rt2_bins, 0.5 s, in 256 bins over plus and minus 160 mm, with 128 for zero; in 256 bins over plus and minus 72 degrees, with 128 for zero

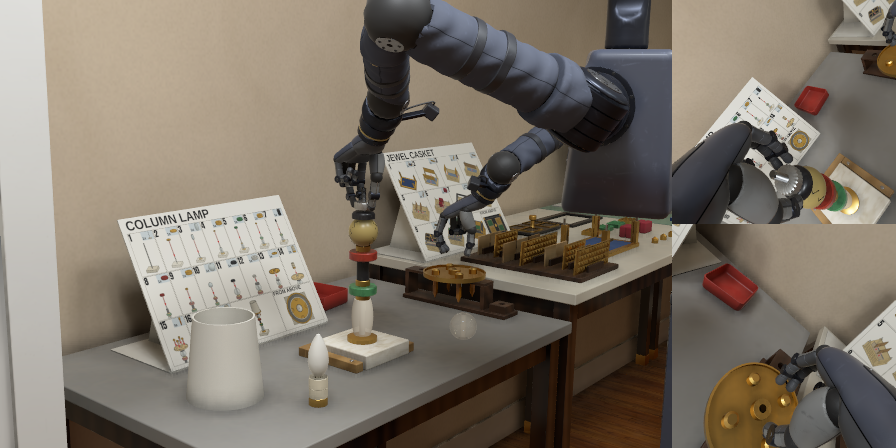R 448 -296 134, 0 0 -100, 99 -16 0, 44, tips 15 17 125, 24 76 126, 6 76 125, -10 41 66, -21 39 59. L 482 120 301, -1 1 -100, -82 57 1, 36, tips 15 -22 124, 23 -72 126, 6 -72 126, -10 -40 65, -21 -39 59. Base. Camera -208 1562 560, 45 -87 -19, -89 -46 0

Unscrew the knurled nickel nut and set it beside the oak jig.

0 128 128 128 128 128 128 137 128 128 128 128 128 128 128 128 128 128 128 128 128 128 128 128 128 128 128 128 67 160 128 128 128 128 128 128 128 128 128 128 127 129 128 128 128 128 128 128
